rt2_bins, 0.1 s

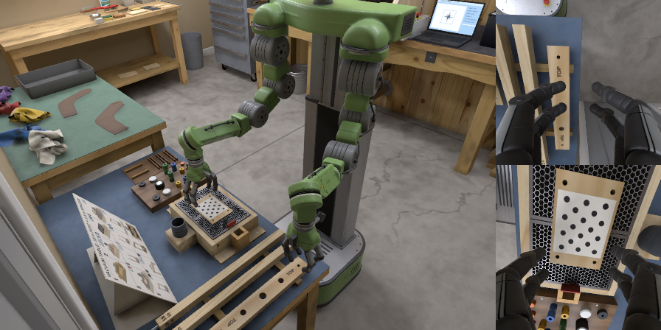R 495 -167 777, 0 3 -100, 98 19 1, 93, tips 19 -54 147, 18 55 147, -18 55 147, -18 -55 147. L 479 331 820, 0 0 -100, 0 100 0, 36, tips 18 26 146, 18 -26 146, -18 -25 147, -18 26 147. Base. Camera 990 748 1663, -50 -63 -60, -75 66 -6

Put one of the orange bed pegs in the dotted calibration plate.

0 124 107 128 130 128 149 93 128 128 128 128 125 128 128 125 128 128 131 128 128 128 128 128 128 128 183 128 128 128 128 128 128 128 128 128 128 128 128 128 128 128
